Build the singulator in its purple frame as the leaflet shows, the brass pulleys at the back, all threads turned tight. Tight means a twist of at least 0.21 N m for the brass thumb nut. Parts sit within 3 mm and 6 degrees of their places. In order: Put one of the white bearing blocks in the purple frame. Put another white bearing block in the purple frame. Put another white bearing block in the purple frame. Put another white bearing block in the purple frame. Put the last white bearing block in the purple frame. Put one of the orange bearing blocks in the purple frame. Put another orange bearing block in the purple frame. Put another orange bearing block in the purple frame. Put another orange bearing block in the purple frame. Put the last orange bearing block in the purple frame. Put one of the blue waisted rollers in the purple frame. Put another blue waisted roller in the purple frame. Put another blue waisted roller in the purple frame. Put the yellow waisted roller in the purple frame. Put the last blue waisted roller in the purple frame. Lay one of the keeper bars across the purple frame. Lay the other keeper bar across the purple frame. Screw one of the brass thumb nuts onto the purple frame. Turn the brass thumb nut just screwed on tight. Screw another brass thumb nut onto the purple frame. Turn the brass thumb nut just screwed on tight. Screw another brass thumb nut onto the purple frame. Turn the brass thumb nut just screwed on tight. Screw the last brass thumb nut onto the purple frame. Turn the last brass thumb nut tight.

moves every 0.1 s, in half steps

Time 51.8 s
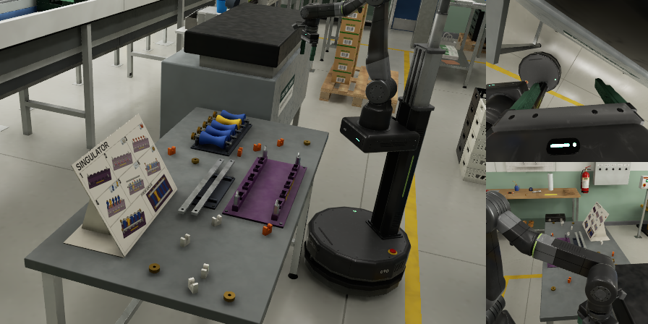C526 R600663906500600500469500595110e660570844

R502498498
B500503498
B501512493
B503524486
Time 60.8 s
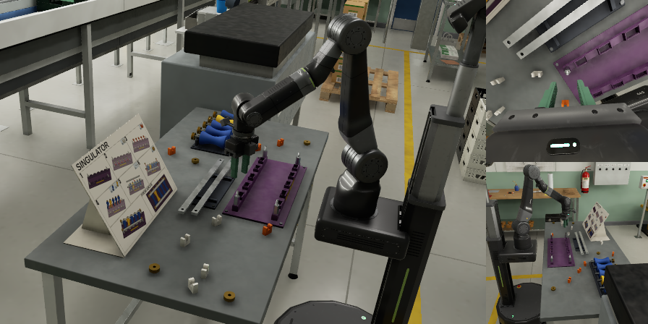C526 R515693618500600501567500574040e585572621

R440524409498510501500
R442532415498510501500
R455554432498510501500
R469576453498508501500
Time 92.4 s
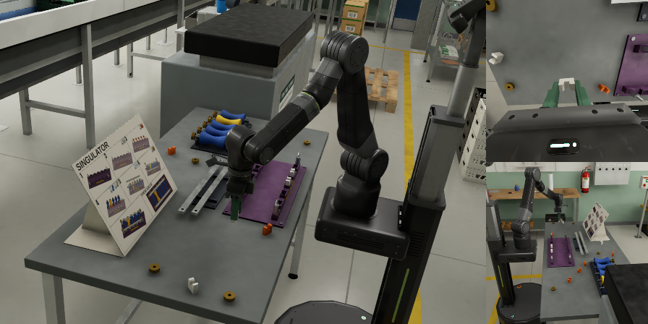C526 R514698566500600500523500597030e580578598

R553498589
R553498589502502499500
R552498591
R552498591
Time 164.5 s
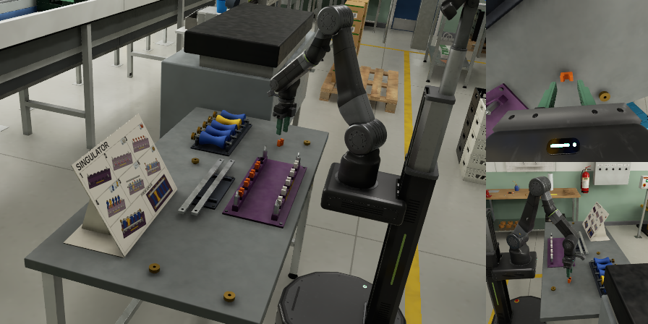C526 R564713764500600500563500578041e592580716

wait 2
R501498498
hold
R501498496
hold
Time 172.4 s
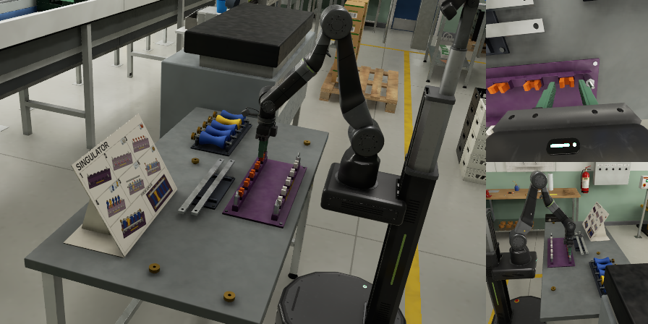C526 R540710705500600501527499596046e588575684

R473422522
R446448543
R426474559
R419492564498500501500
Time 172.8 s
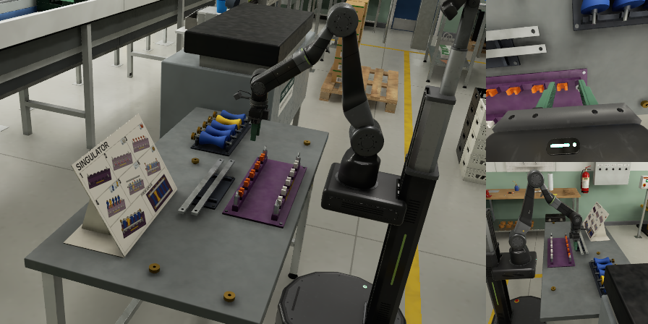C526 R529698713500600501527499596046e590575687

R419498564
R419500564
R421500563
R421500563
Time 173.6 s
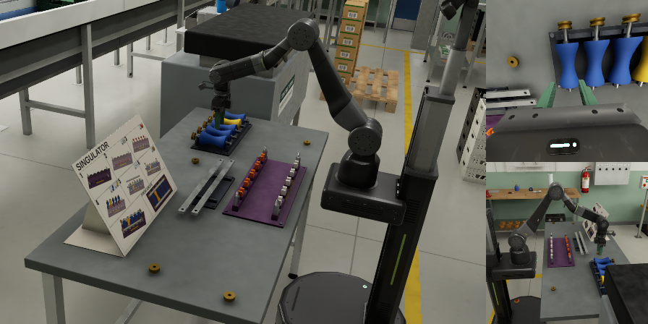C526 R494702740500600500527500596046e563593702

R488528510
R499512502
R502502499
hold
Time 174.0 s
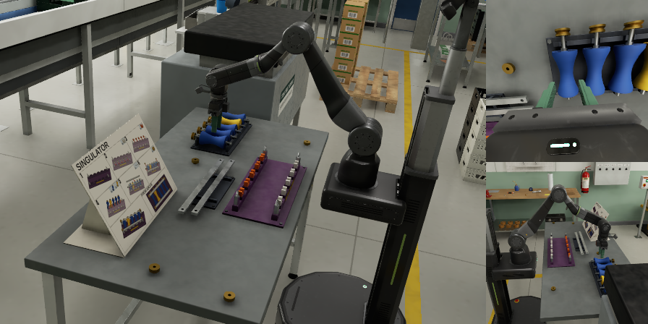C526 R493706741500600500527500596046e560596703

hold
hold
R496518499
R490540501
R490562503
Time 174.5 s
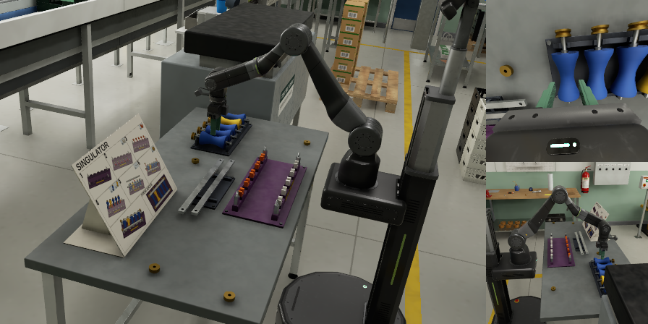C526 R491711742500600500527500596046e557598704

R496570501
R502558499
R502534499500500500500
R502514499
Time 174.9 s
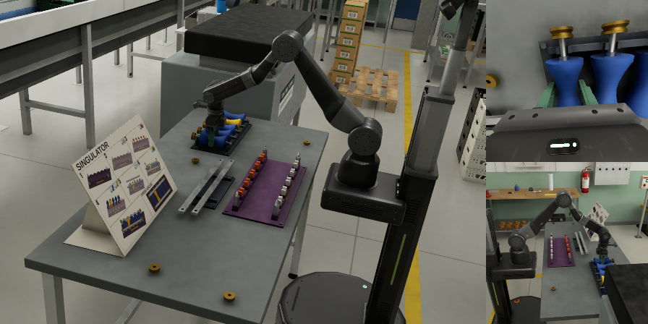C526 R491723742500600500527500596046e552605706

hold
hold
R502500499500500500460
R502500499500500500460
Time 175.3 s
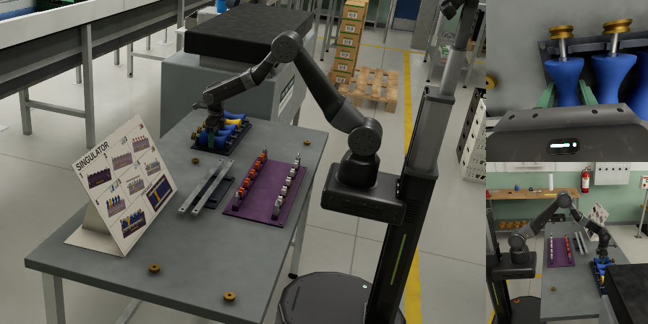C526 R491724742500600500527500596046e552605706

R502498499500500500460
hold
R501498498500500500490
R501498498500500500490
R501498498500500500490
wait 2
R501478498
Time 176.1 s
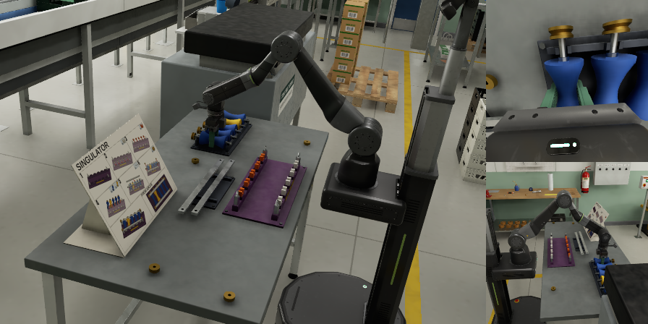C526 R491724742500600500527500596035e552605706

R501456498
R501424498
R503404495
R513408473
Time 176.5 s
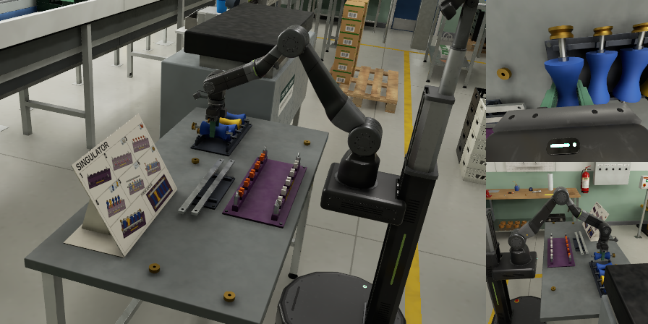C526 R491710741500600500527500596035e558598704

R526426446
R536454423
R540480411
R543494404
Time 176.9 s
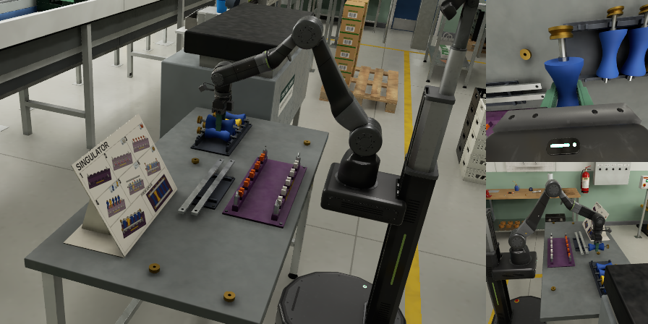C526 R497699728500600500527499596035e568588694

R544496403
R545496405
R543496406
R543496406
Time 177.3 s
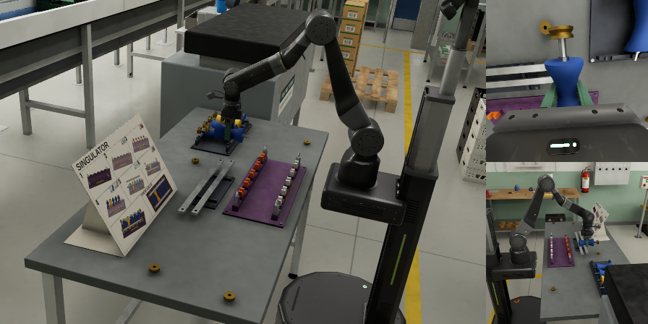C526 R507699705500600501527499596035e576581684

R543498406
R545498405498500501500
R545496405
R543496406
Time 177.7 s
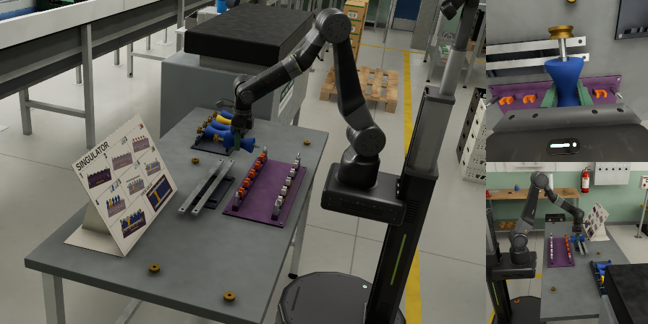C526 R517699683500600500527500596035e584577675

R543498406
R543498406
R543496406
R545496405
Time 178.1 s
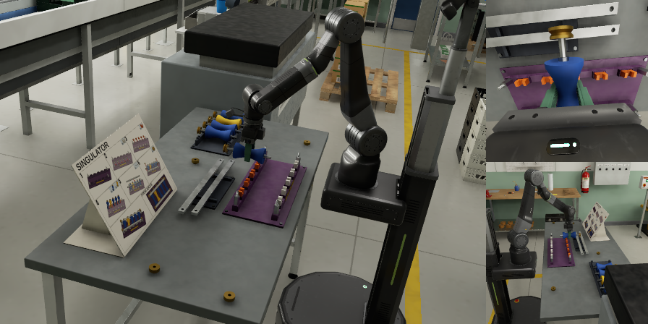C526 R525699665500600500527500596035e592575667

R545496405
R543496406
R541498406
R541502406
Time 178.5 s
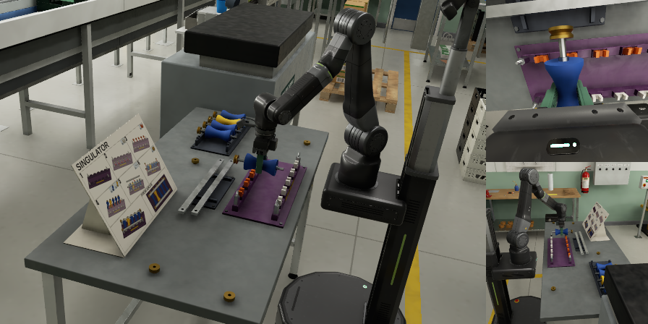C526 R536699641500600500527500596035e598574660

R539504413
R531510435
R519516459
R508510483
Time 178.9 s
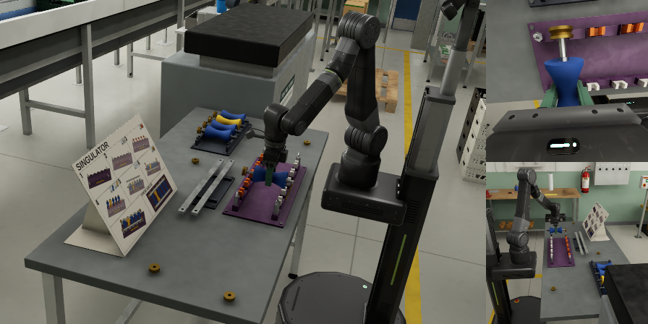C526 R542701627500600500527500596035e599575653

R501502498
hold
hold
hold
R488510503
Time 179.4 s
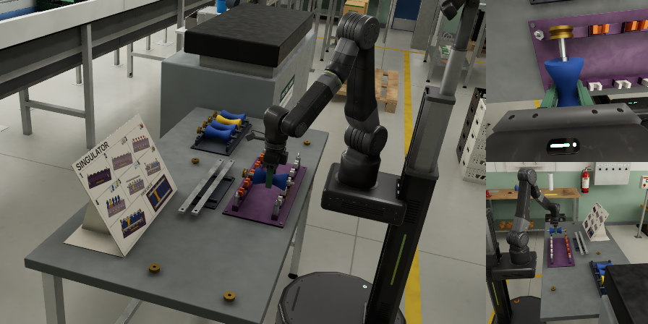C526 R543702625500600500527500596035e599575653

R475526507
R469548509
R471562508
R485554506
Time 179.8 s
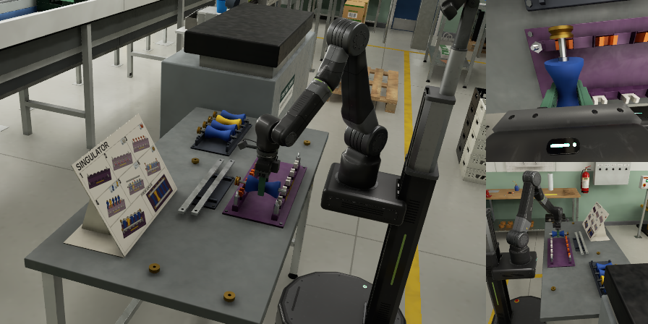C526 R537713627500600500527500596035e589581648

R497536505
R503524503
R502518501
R502510499
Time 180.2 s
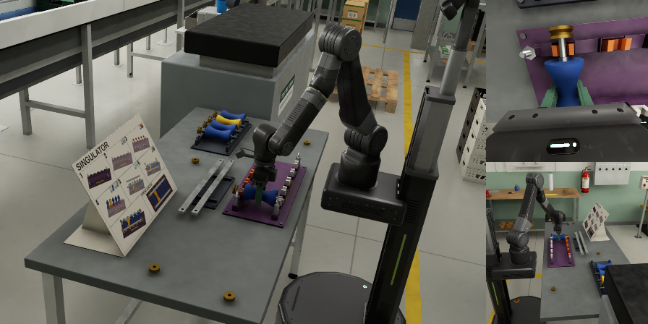C526 R536720627500600500527500596035e584584644

hold
hold
hold
hold
R501500502500500500510
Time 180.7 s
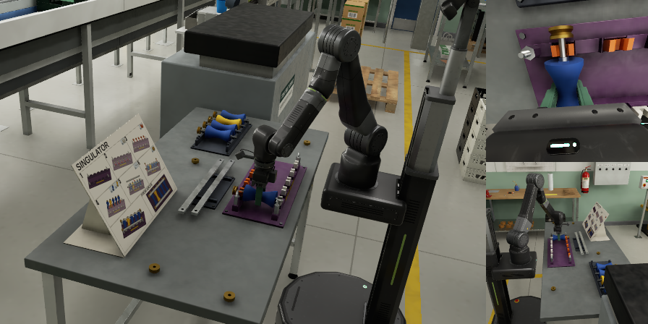C526 R536721627500600500527500596035e584584644

hold
hold
hold
hold
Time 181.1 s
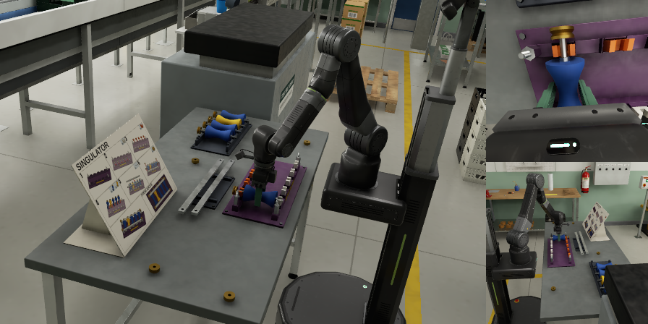C526 R536721627500600500527500596045e584584644

R502498501
R502488501
R502470501
R501444502
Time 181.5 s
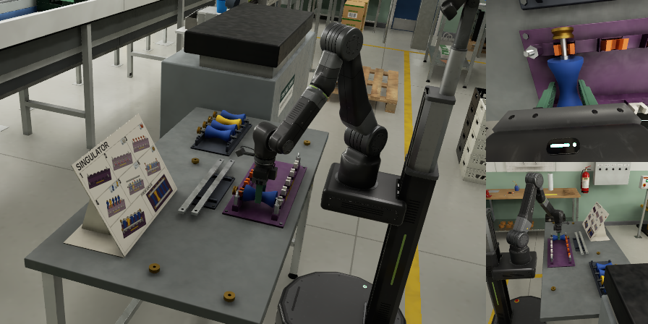C526 R536716627500600500527500596045e586583645

R499420504
R497414524
R487428554
R479452577
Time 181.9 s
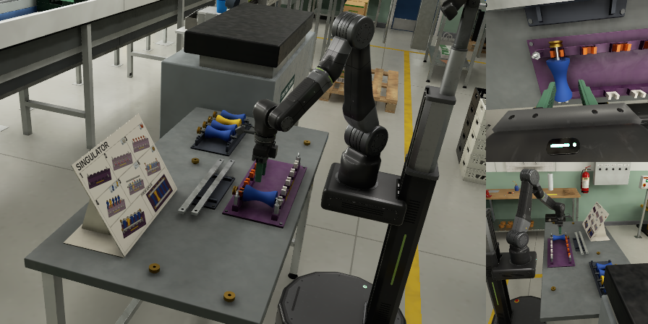C526 R534699635500600500527500596045e595576656

R473478591
R473492600
R474498602
R473500600
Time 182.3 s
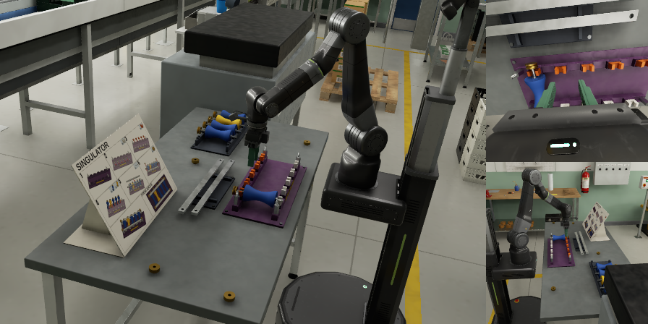C526 R528698656500600499527500596045e594574665

R471500600
R471498600
R473500600
R474500602
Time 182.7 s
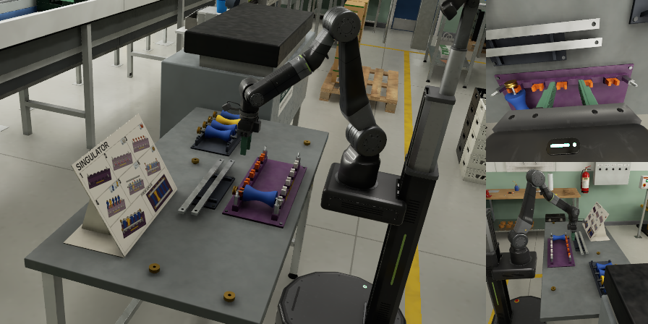C526 R521698678500600499527501596045e589575673

R472500602
R473500600
R473500598
R473500600
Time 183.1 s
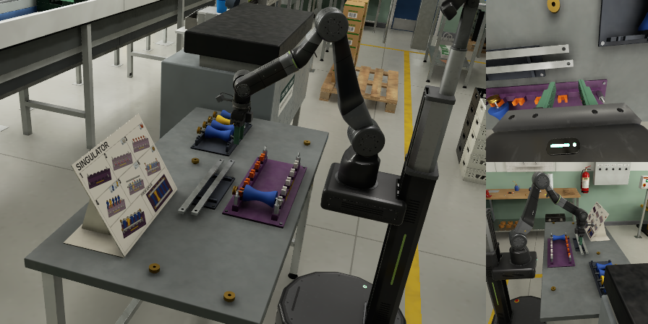C526 R514698701500600499527500596045e583578681

R473500600
R473498600
R473498598
R473498598
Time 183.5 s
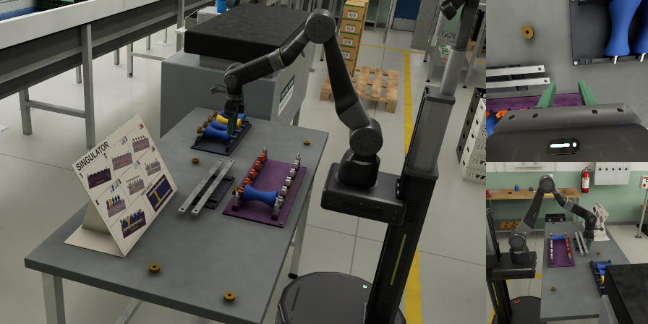C526 R508698723500600499527500596045e576582691

R474500597
R474500597
R473500598
R474506595
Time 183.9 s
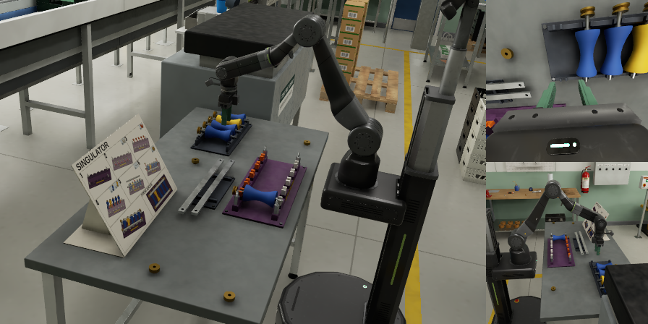C526 R501698745500600500527500596045e569589702

R475520591
R481530570
R491536540
R498528515
